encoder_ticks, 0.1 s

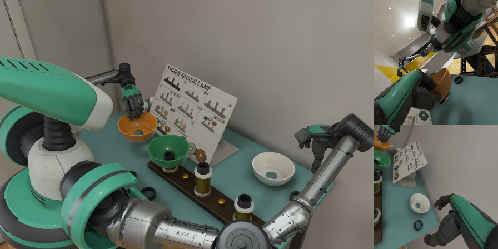R joints 115 73 -82 71 119 -81 -43, 540 -432 271, 11 11 -99, 70 70 15, 72, tips 15 3 124, 24 90 126, 6 90 125, -10 40 66, -21 39 59. L joints 78 63 -66 79 149 -104 -95, 430 253 140, -21 -48 -85, 43 74 -52, 0, tips 16 -42 123, 21 -55 125, 3 -53 124, -12 -56 121, -27 -64 109. Torso joints 225. Base. Camera -140 -652 823, 57 59 -57, 71 -70 -1
3358,2884,1110,2857,3404,1127,1555,72,15,3,124,24,90,126,6,90,125,-10,40,66,-21,39,59,2938,2762,1291,2950,3739,870,969,0,16,-42,123,21,-55,125,3,-53,124,-12,-56,121,-27,-64,109,225,0,0,2048

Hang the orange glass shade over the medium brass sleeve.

3359,2884,1110,2857,3403,1126,1556,72,15,3,124,24,90,126,6,91,125,-10,40,65,-21,39,59,2984,2752,1282,3017,3767,941,1046,0,21,-78,101,19,-29,111,4,-42,119,-12,-53,119,-27,-63,109,225,0,0,2048
